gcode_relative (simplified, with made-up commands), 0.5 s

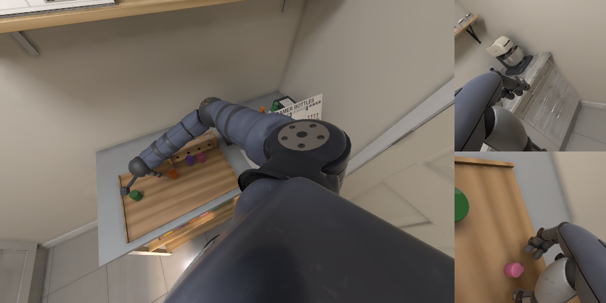R 571 -130 52, -8 -30 -95, 99 4 -9, 51, tips 15 14 124, 24 81 126, 6 79 125, -10 40 66, -21 39 60. L 428 420 391, 32 11 -94, -88 -32 -34, 96, tips 15 12 123, 21 -106 124, 4 -106 125, -13 -107 122, -28 -104 102. Base. Head -54 55. Camera 92 -58 708, 34 -46 -82, -81 -59 0

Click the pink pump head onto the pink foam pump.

T1 G91 G1 X-2.2 Y0.3 Z10.4 A13.9 B-2.8 C22.4 S51.3
